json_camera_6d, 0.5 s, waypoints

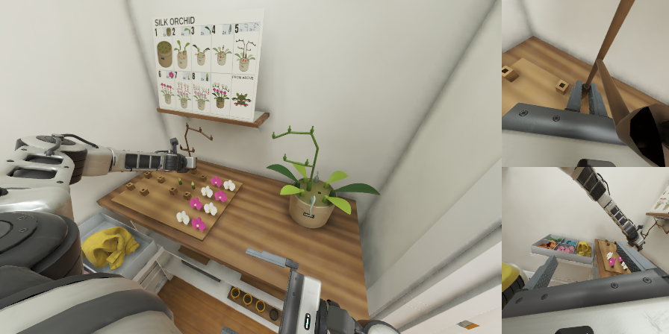R -15 214 290, -94 -21 27, 31 -83 46, 110. L -286 -23 801, 3 -3 100, 100 5 -3, 14. Base. Head 33 35. Camera 521, 0 -82 -57
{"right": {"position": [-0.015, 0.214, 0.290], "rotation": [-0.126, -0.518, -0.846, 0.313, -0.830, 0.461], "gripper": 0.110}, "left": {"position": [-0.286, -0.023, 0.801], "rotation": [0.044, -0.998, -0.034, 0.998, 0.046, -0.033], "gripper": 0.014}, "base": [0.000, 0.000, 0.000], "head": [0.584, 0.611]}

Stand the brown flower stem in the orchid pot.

{"right": {"position": [-0.015, 0.214, 0.290], "rotation": [-0.126, -0.518, -0.846, 0.313, -0.830, 0.461], "gripper": 0.110}, "left": {"position": [-0.288, -0.031, 0.786], "rotation": [0.045, -0.998, -0.033, 0.998, 0.046, -0.033], "gripper": 0.000}, "base": [0.000, 0.000, 0.000], "head": [0.585, 0.611]}
